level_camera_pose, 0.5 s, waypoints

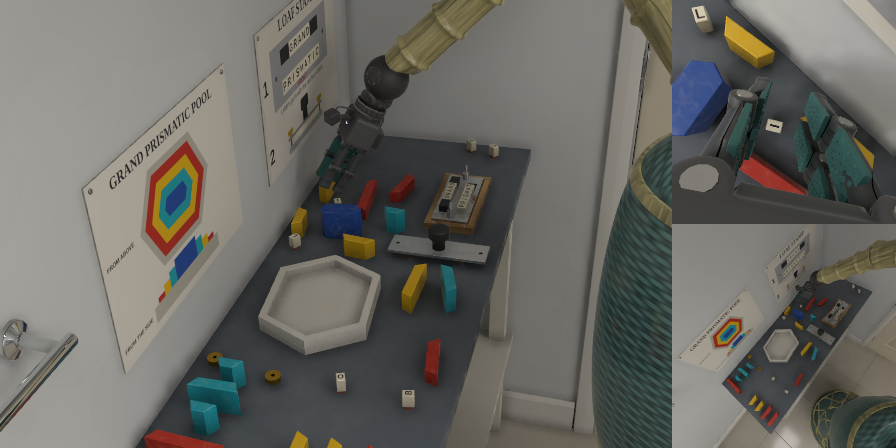R -52 857 1571, -50 87 -7, -15 -1 99, 34. Base. Camera 1791, -3 52 85, 100 5 0
R487714643450587493485499599034 B500500500

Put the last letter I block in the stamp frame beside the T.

R487723642
